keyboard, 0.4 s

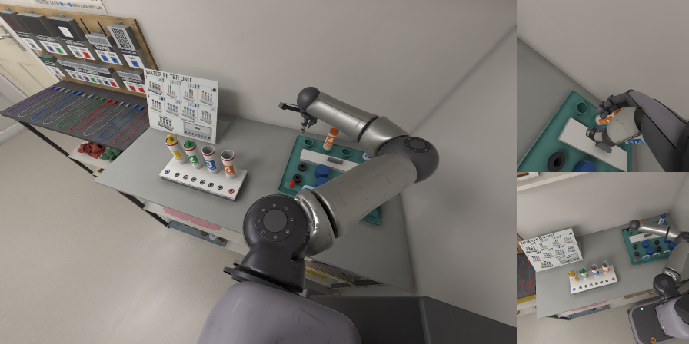R 191 468 556, -1 100 0, 56 1 83, 26, tips 13 20 105, 20 59 106, 5 59 106, -8 34 55. Base. Head -71 54. Camera 668, 0 81 58, 100 0 0

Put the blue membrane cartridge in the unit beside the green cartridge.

> d91 f7 w14 e11
